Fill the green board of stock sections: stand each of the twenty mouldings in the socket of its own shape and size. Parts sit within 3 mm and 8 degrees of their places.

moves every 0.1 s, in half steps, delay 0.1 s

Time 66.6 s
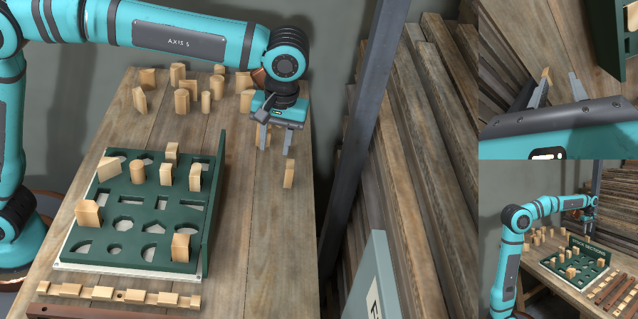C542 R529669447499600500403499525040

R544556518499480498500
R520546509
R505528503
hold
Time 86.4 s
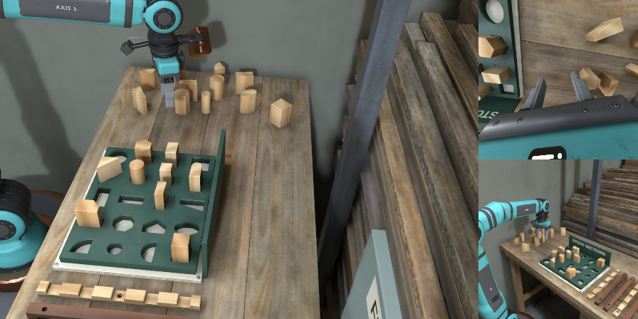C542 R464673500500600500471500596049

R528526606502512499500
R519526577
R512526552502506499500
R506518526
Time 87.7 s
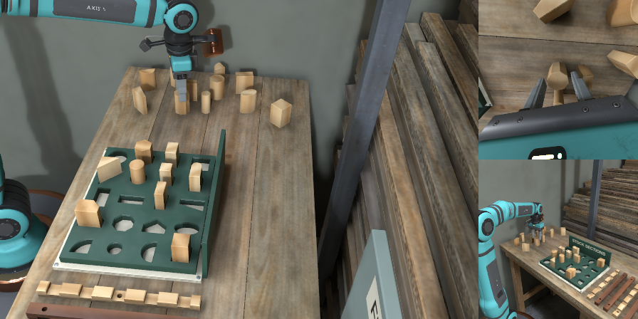C542 R469684519500600501479499598049

R497516500
R499508498
hold
hold
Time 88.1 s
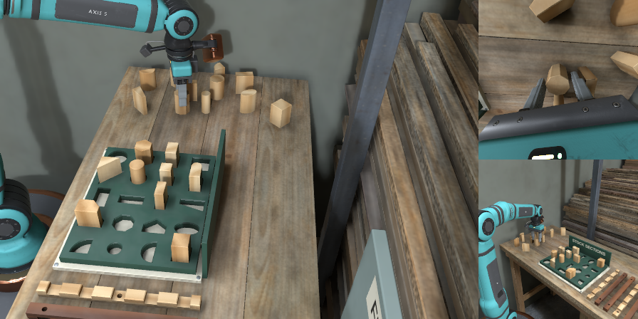C542 R469687519500600501479499598049

hold
R497498500499500498460
R497498500499500498460
R497498500500500500460
R499498498500500500490
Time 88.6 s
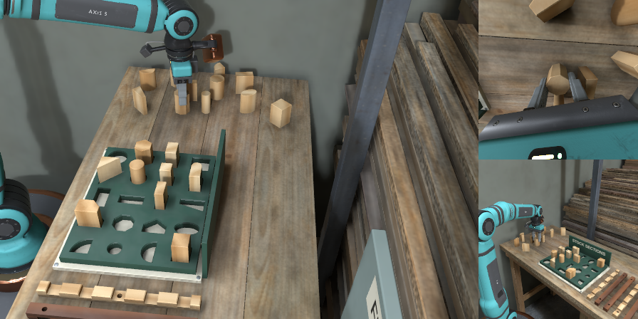C542 R469688519500600500479500598038

R499498498500500500490
R499498498500500500490
hold
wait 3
R497478500
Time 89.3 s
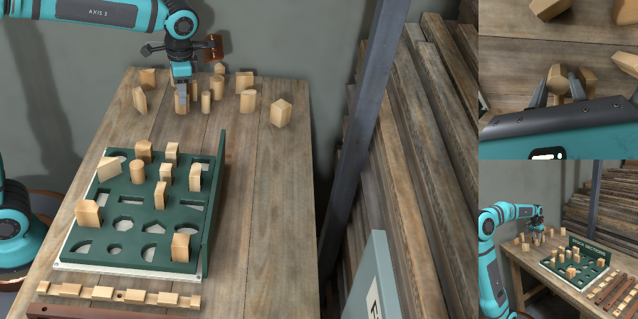C542 R470688519500600500479500598038

R497454497
R496424485500498500500
R492406468500496500500
R486406436500492500500
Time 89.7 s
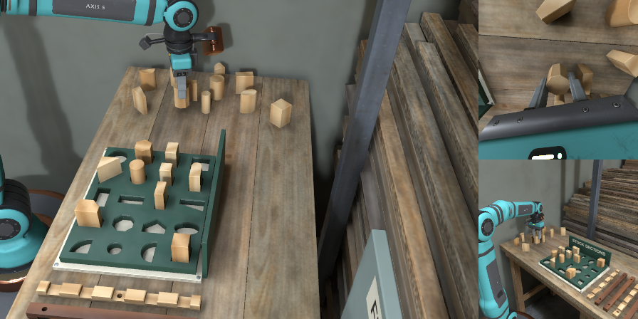C542 R469680518500600500479500598038

R479420406500488500500
R476446380500484500500
R475470368499482498500
R472486362499482498500
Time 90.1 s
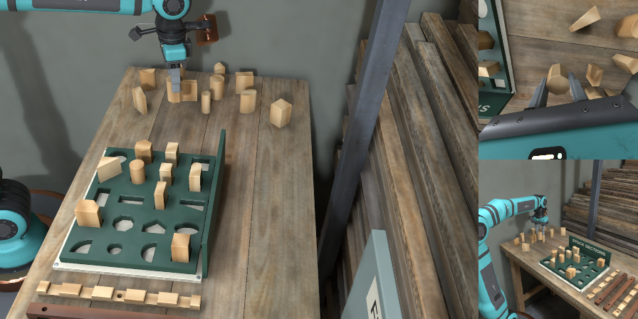C542 R466668503500600501472499596038

R471494361497482500500
R473496359498482501500
R473496359498482501500
R473496359497482500500
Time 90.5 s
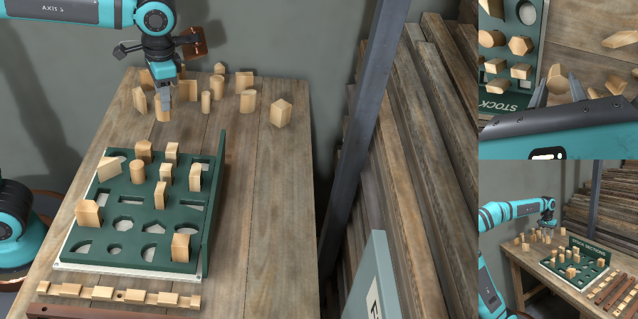C542 R462667480500600501462499593038

R473496359497482500500
R473496359497482500500
R474496361498482501500
R474496361498482501500
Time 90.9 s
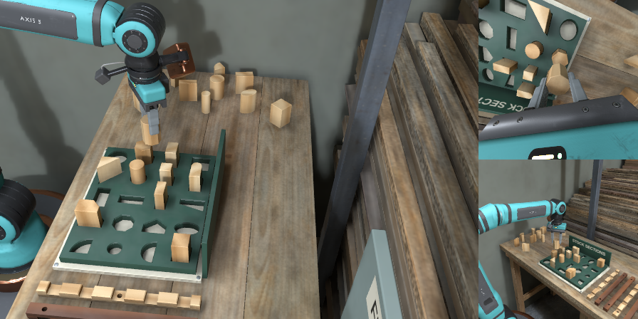C542 R458666457500600501453499588038

R473496359497482500500
R473498359497482500500
R473502359497482500500
R472514362498482501500
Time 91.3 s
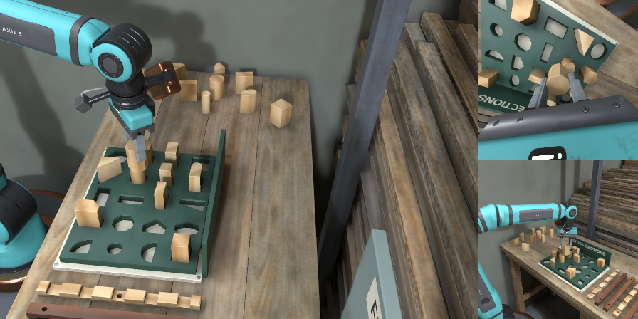C542 R453666435500600501444500583038

R475530368498482501500
R479550396498486501500
R486564426497490500500
R491564461
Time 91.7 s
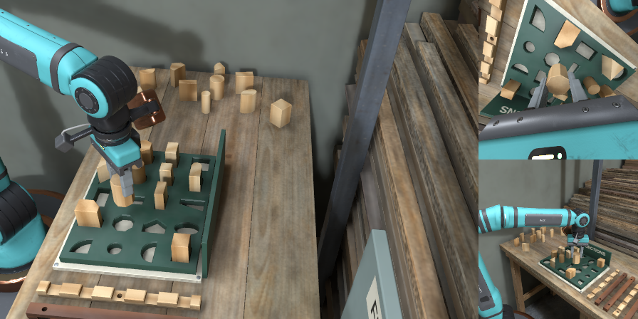C542 R449671414500600501437499577038

R495554481
R496532495
R497514500
hold
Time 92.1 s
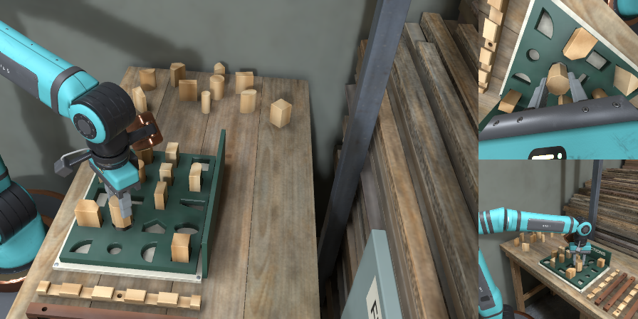C542 R449680411500600500435500576038

hold
hold
hold
R498498501
hold
R500498503
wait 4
R497500500
R497502500
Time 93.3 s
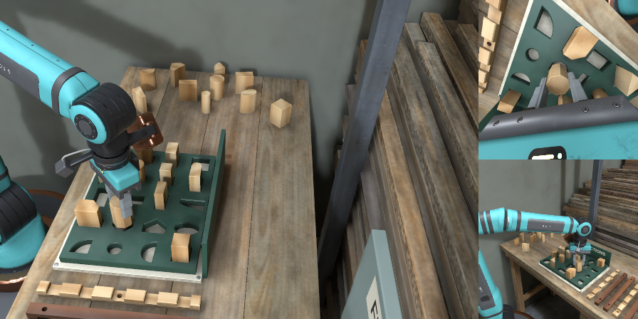C542 R449680411500600500435500576038

R497508500
R496510501
R497512503
R498512501
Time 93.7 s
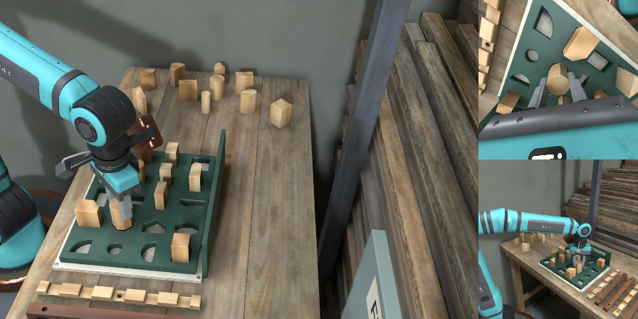C542 R449681411500600500435500576038

R498512501
R500512500
R498512501
R498512501
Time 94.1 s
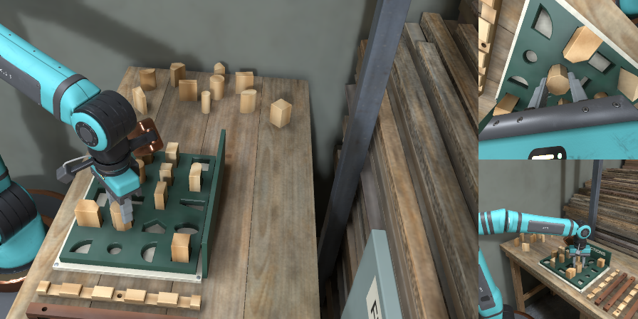C542 R449684411500600500435500576038

hold
hold
hold
R497500500500500500510
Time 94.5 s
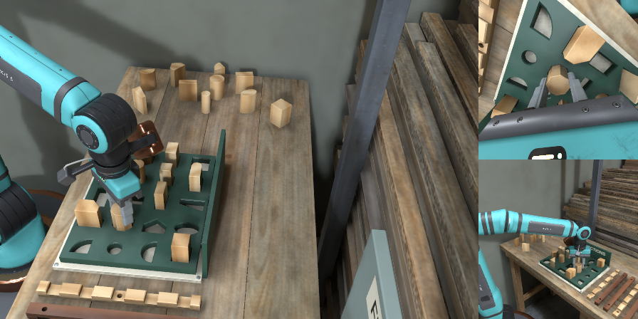C542 R449685411500600500435500576038

R497500500500500500509
hold
hold
R498498501
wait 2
R498478501
R497454503
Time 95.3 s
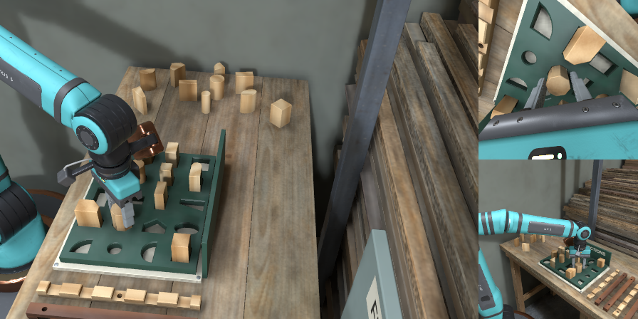C542 R449685411500600500435500576047

R497424513500496500500
R497408528500488500500
R494422565500472500500
R490446601500458500500
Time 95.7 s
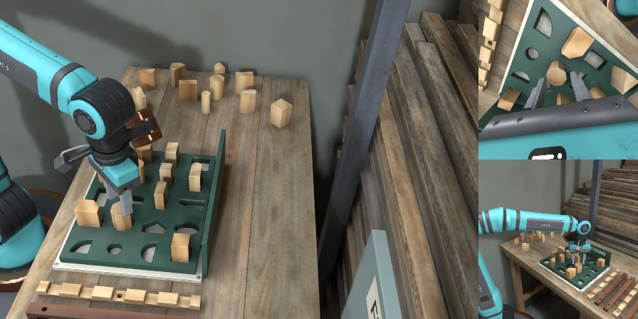C542 R449676412500600500434500575047

R487476629500446500500
R487492642502442499500
R487504645503440500500
R487508645503440500500
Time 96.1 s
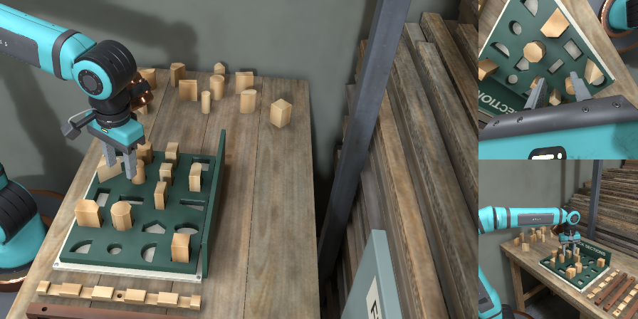C542 R447669431500600499416500555047

R487510645503440500500
R487510645502440499500
R487510645502438499500
R487510645502438499500
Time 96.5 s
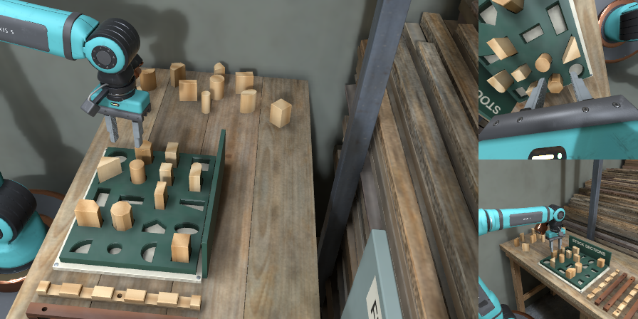C542 R446671454500600500403500523047

R487510645503438500500
R489510644503440500500
R487510645501440502500
R487510645501440502500
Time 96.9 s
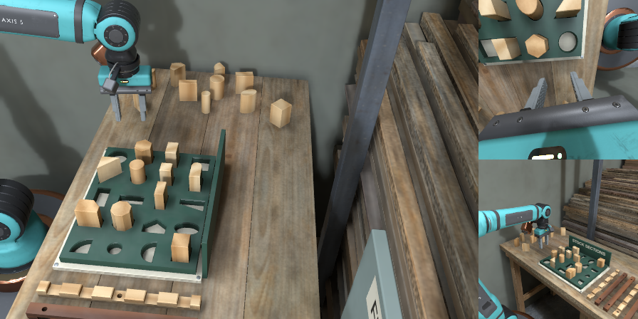C542 R444672478500600499401500488047

R487512645503440500500
R487512642503440500500
R489516631503446500500
R489518613503452500500
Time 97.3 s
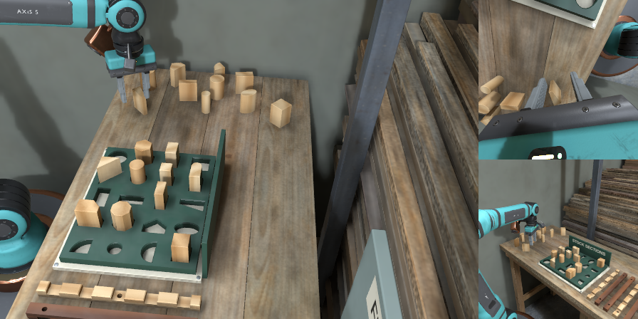C542 R442674502500600499410500456047

R493522583503466500500
R493522555503478500500
R496516529503488500500
hold
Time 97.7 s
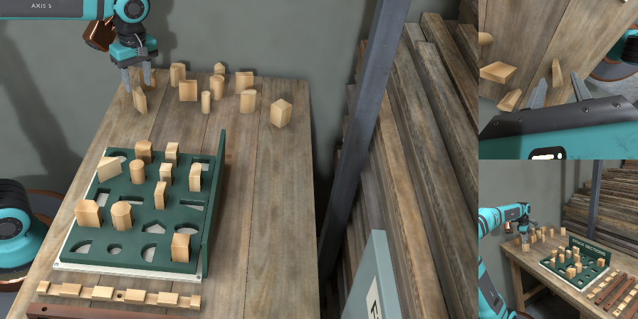C542 R441678517500600500423500437047

R498502504500498500500
hold
hold
hold
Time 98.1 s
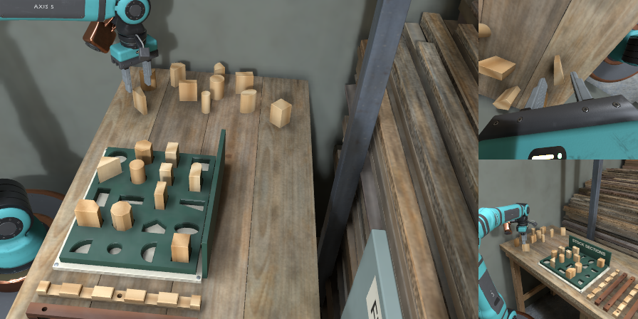C542 R441679519500600500424500435047

R500518500500500500485
R500534500
R500544500
R499536498
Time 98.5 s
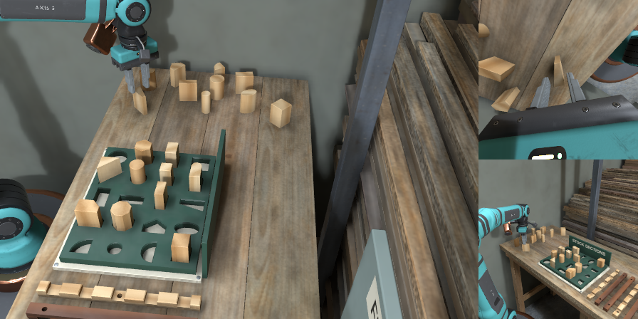C542 R441681519500600500424500435032

R499524498
R499516498
hold
hold
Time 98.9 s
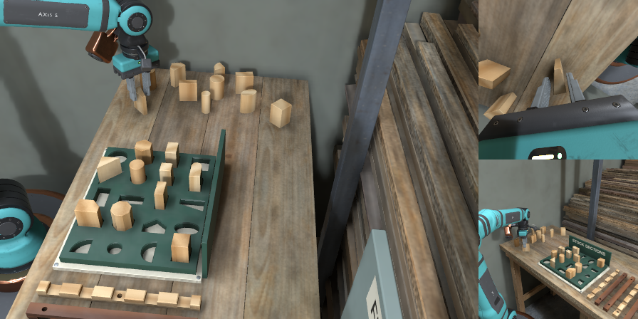C542 R442687519500600500424500435032

hold
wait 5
R499498498500500500468
hold
hold
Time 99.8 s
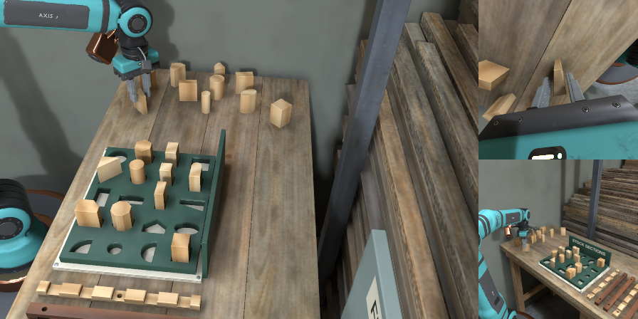C542 R442687519500600500424500435027

hold
hold
hold
R499478498
R499456496502502499500
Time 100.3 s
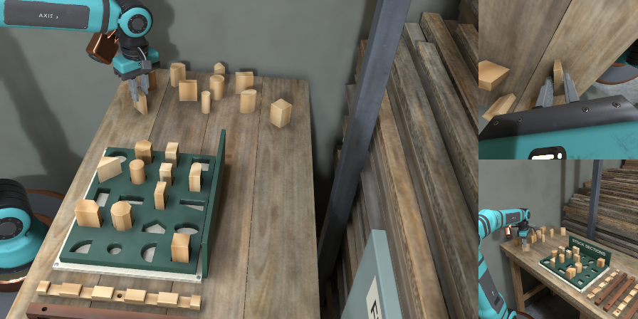C542 R442687519500600500424500435020

R506428479502512499500
R515416462502528499500
R529422435500546500500
R538440414498562501500
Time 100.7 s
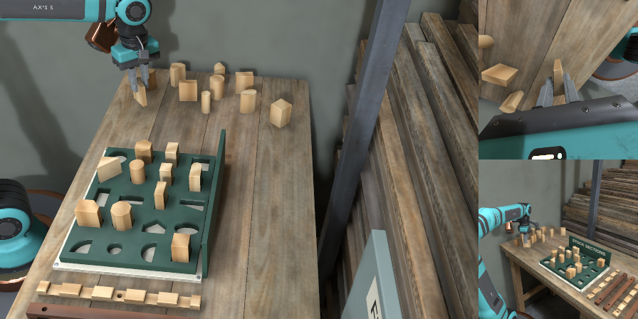C542 R443677515500600501419501442020

R544462399498572501500
R546476395498576501500
R547486394499576498500
R547490394499576498500
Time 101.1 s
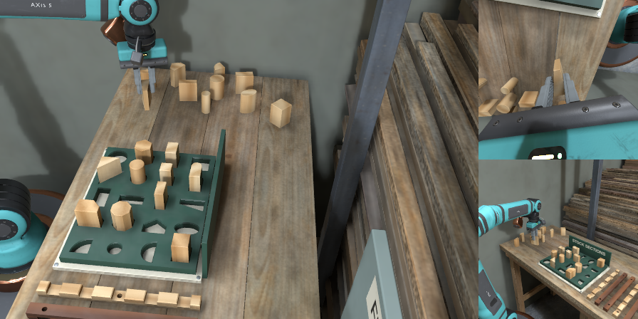C542 R450670499499600501402500478020

R547490394499576498500
R546490392497578500500
R546490392497578500500
R546490392497576500500
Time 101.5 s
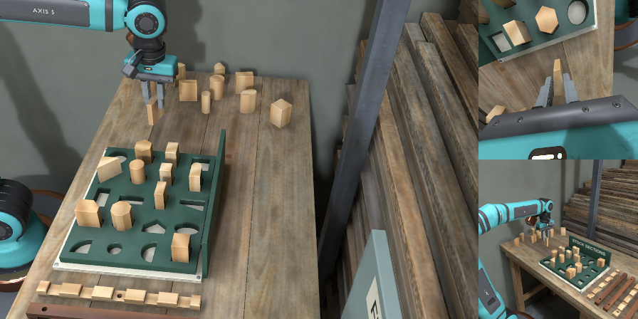C542 R458668482500600501402500522020

R547490394497576500500
R547488394497576500500
R547488394498576501500
R546490392500576500500
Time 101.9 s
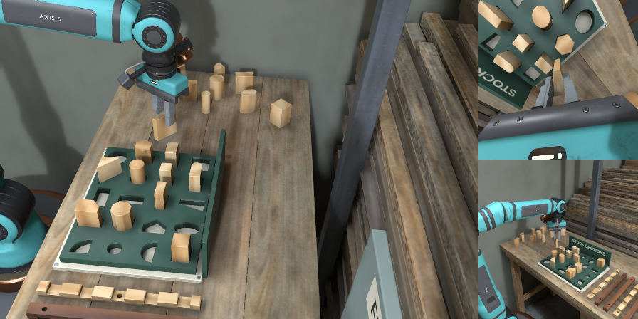C542 R466667464500600501421499561020

R546490392499576498500
R547490394497578500500
R547490394497578500500
R547496394498576501500
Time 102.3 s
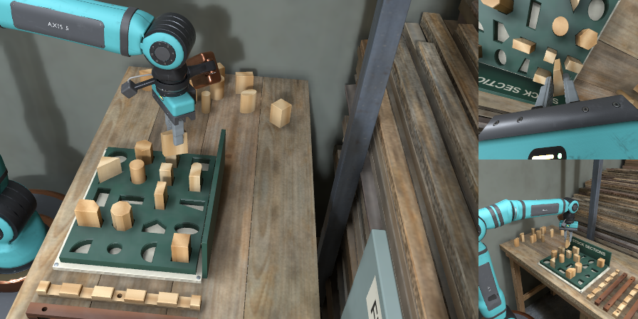C542 R474665447500600501455499589020

R546514395497574500500
R544534402497570500500
R535560422497556500500
R522572448499538498500
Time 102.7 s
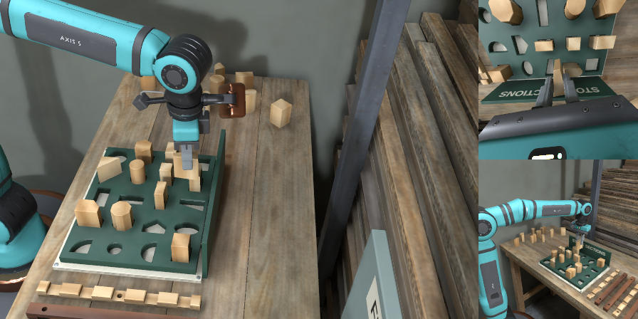C542 R482668430500600501495499600020

R512570474499520498500
R502554490
R502532499
R498514501
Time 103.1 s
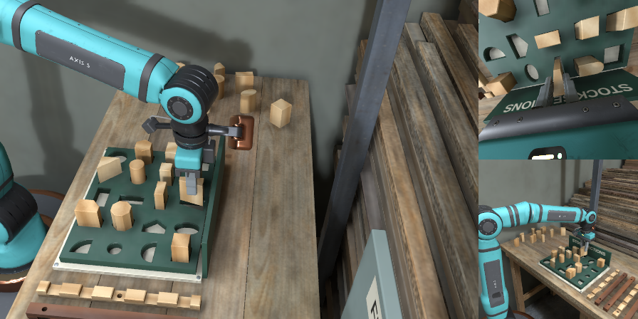C542 R484679425500600500508500600020

hold
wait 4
R500498503
hold
hold
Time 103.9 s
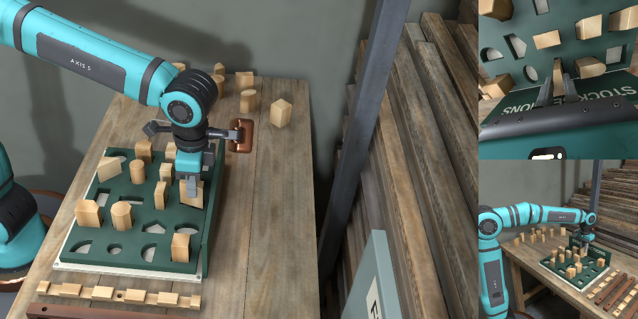C542 R484680425500600500508500600020

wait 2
R497498503500502500500
R496500501500504500500
R496506501
R497510500
R498512501
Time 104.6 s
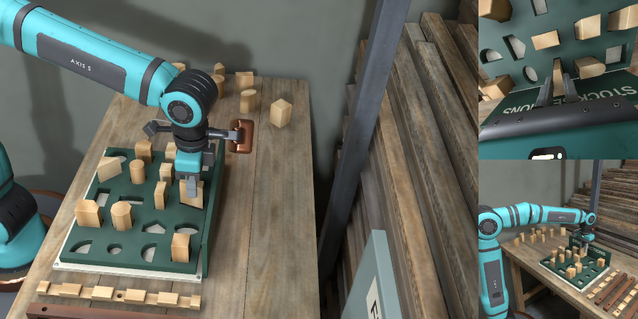C542 R484681425500600500509500600020

R498512501
R498512501
R498512501
R498512501
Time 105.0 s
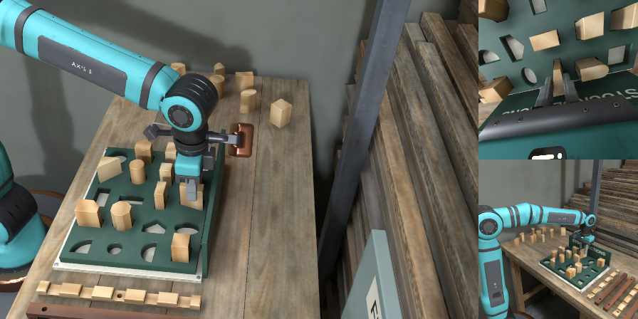C542 R484683425500600500510500600020

R498512501
hold
hold
hold
